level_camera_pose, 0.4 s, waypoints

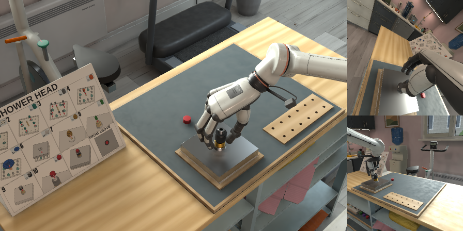R 136 1030 972, -13 99 -3, -95 -13 -29, 42, tips 22 37 176, 34 100 178, 9 101 178, -14 57 94, -30 55 85. Base. Camera 2008, 0 69 72, 100 0 0
R534758493487599497405487471042t500500500i500500500m500500500r500500500l500500500 B500500500

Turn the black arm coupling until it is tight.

R531758499487599497405487471045t500496500
